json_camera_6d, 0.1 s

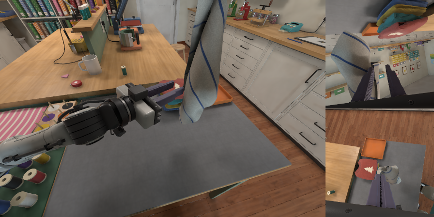R 80 -215 205, 24 40 88, 31 83 -46, 2. L 39 -65 386, 73 -38 57, -67 -55 49, 32. Base. Head 0 46. Camera 1257, 0 -70 -72
{"right": {"position": [0.080, -0.215, 0.205], "rotation": [0.919, -0.388, -0.078, 0.312, 0.832, -0.459], "gripper": 0.002}, "left": {"position": [0.039, -0.065, 0.386], "rotation": [-0.128, 0.739, 0.661, -0.672, -0.555, 0.490], "gripper": 0.032}, "base": [0.000, 0.000, 0.000], "head": [-0.001, 0.798]}

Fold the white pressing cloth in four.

{"right": {"position": [0.080, -0.215, 0.205], "rotation": [0.919, -0.387, -0.078, 0.311, 0.832, -0.460], "gripper": 0.000}, "left": {"position": [0.042, -0.062, 0.384], "rotation": [-0.128, 0.739, 0.661, -0.672, -0.555, 0.491], "gripper": 0.032}, "base": [0.000, 0.000, 0.000], "head": [-0.001, 0.800]}
